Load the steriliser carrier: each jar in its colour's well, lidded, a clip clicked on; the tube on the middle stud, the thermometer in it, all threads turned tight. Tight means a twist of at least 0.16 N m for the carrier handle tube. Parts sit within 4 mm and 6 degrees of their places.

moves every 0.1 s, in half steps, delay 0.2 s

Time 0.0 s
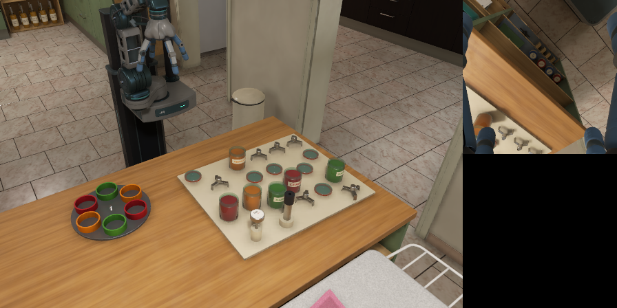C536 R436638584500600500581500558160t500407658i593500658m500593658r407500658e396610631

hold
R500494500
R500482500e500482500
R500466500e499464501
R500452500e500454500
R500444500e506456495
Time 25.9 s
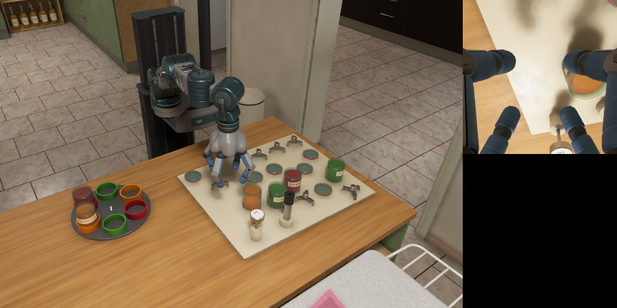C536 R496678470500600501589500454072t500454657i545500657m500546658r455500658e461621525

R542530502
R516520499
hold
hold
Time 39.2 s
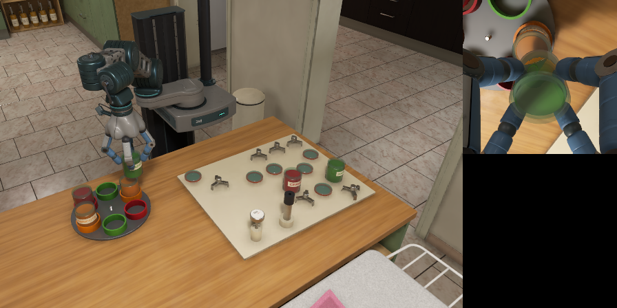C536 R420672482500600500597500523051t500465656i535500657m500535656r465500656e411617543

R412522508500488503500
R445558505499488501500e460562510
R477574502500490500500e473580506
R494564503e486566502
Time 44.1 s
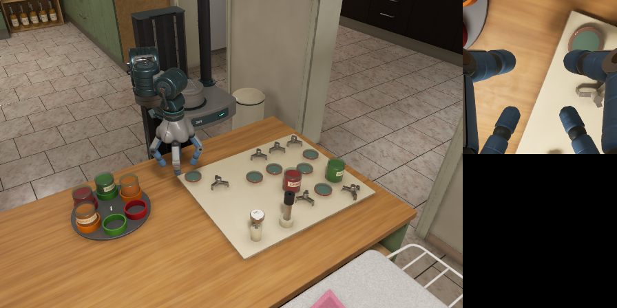C536 R460679487499600500600501509072t500454657i545500658m500545658r454500657e429623545

R612504503500514500500
R610502504499514499500
R610502504499512499500
R612500505499512499500
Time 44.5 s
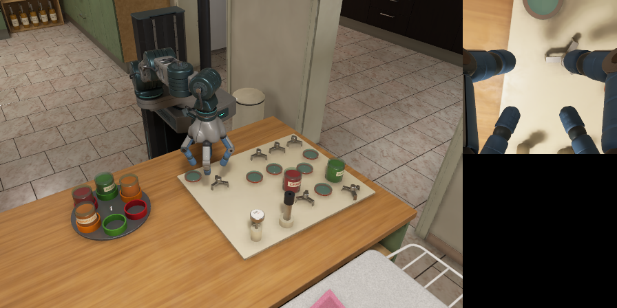C536 R480680488499600500600501500072t500454657i545500658m500545658r454500657e443624542

R612502505500512500500
R612502505500514500500
R610502504499514499500
R612502503497512500500
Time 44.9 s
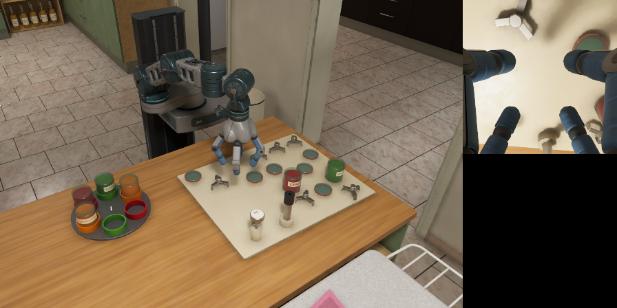C536 R506680489500600501599500489072t500454657i545500658m500545658r454500657e458624538

R610500504497512500500
R610502504499512499500
R606502505499514499500
R586506502497512500500
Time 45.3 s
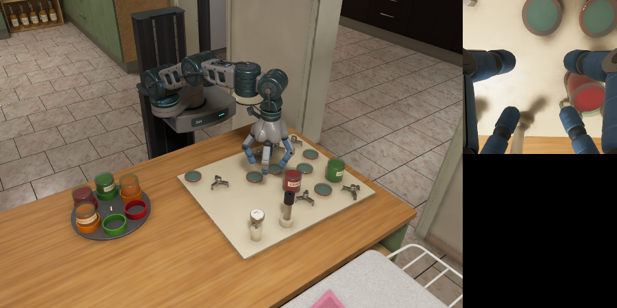C536 R529681490500600500598500480072t500454657i545500658m500545658r454500657e476624536

R557516502
R524518499
R507510499
hold
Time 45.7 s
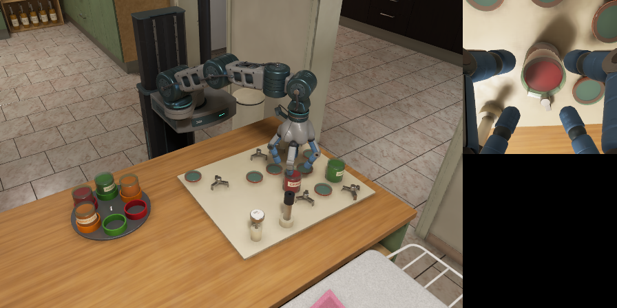C536 R547683491499600500596501472072t500454657i545500658m500546658r454500657e492627535

hold
hold
hold
hold
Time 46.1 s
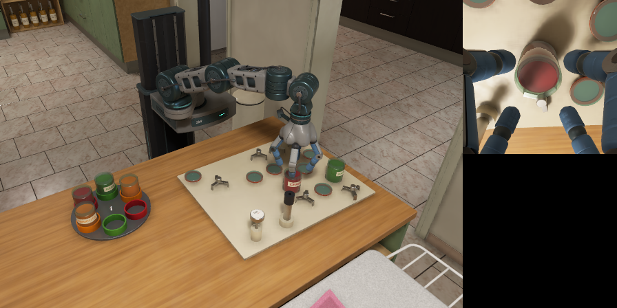C536 R548684491500600500596500473072t500454657i545500658m500546658r454500657e492629535

R499520499
R499538499
R499548499
R499544499t500506500i493500500m500494500r506500500
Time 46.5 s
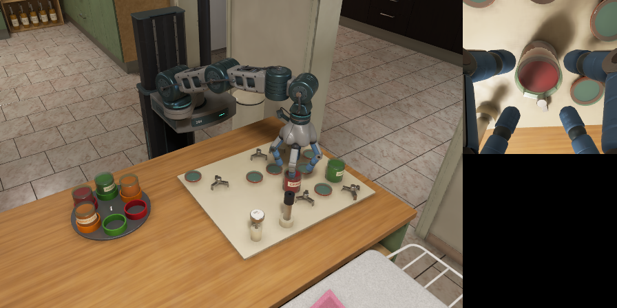C536 R548685490500600499596500473072t500454657i545500658m500546658r454500657e492631534

R500534500t500512500i487500500m500488500r512500500
R500520500t500512500i488500500m500488500r512500500
R500508500t500503499i495500499m500495499r504500499
Rt500509496i484500494m500485494r514500495
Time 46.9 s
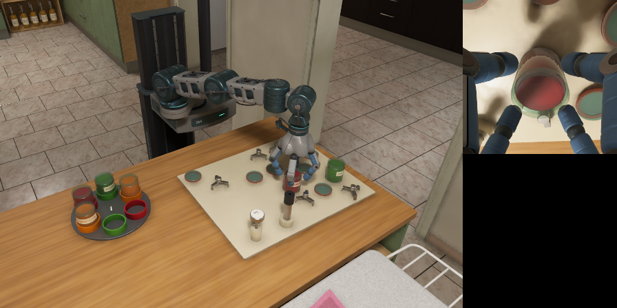C536 R548693490500600499596500473066t500458657i542500658m500543658r457500657e492639533

Rt500518492i471500487m500472487r527500488
Rt500523490i464500482m500465483r535500483
Ri465500482
R497494500
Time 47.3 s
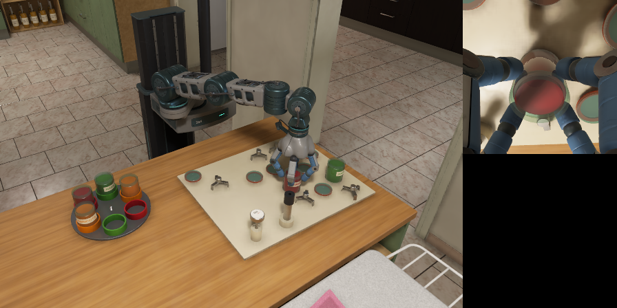C536 R548695490500600499596500473051t500465656i535500657m500535657r464500657e491640533

R492484497
R472474493
R440468488
R409472481
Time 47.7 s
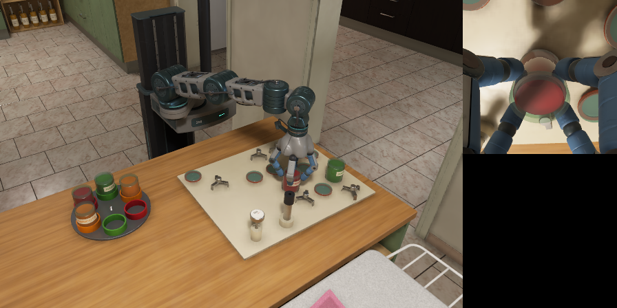C536 R547693490500600500596500473051t500465656i535500657m500535657r465500657e491639533

R392478475
R388484476503500500500
R385488476
R385490476
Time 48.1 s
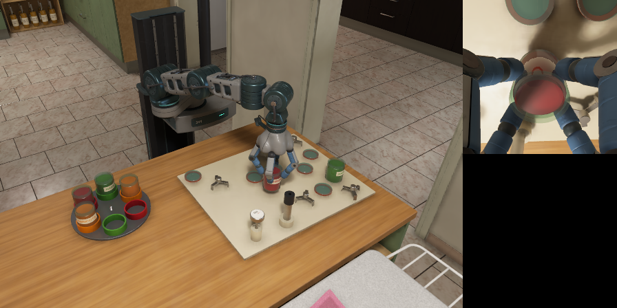C536 R528689486500600499596500473051t500465656i535500657m500535657r465500657e478634533

R383492475
R385492476
R385494476
R385494476
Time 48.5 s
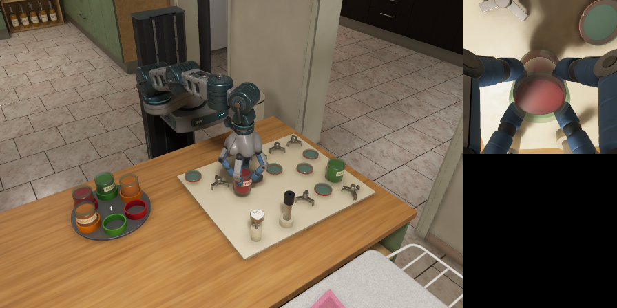C536 R504687480500600500596500473051t500465656i534500657m500535657r465500657e461631534

R386494475
R386492475
R386492475e439498508
R383492475e439498505
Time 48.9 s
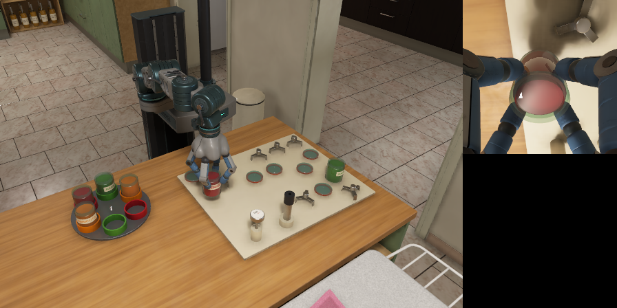C536 R483686476500600500596500473051t500465656i534500657m500535657r465500657e446630534

R385492476
R385494476
R386494475
R388496476
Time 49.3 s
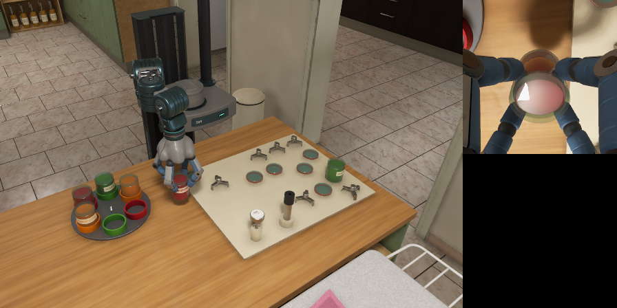C536 R456685470500600500596500473051t500465656i534500657m500535657r465500657e433628534

R390498476499498501500
R406502478
R430508486
R461510490
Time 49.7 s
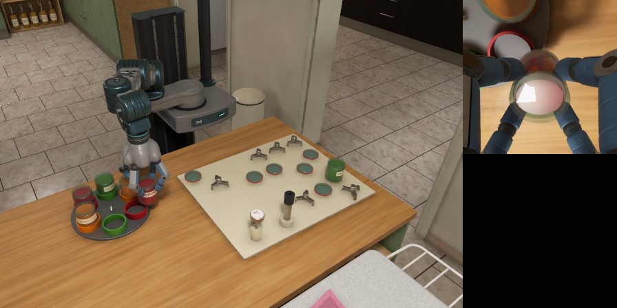C536 R433684465500600500596500473051t500465656i534500657m500535657r465500657e421628533

R483504497
R497498500
hold
hold
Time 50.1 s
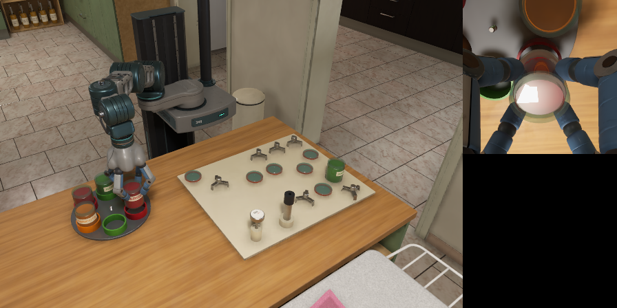C536 R425686463500600500596500474051t500465656i534500657m500535657r465500657e416630531

R501510499
R500520500
R500526500
R499526499
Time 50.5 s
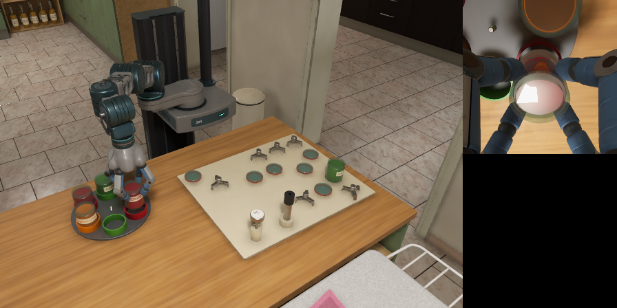C536 R425687463500600500596500474051t500465656i534500657m500535657r465500657e416631531

R500526500
R501524501t500521492i465499482r534499484
R499518501
R500512500t500516495i473499488m500474489r526499489
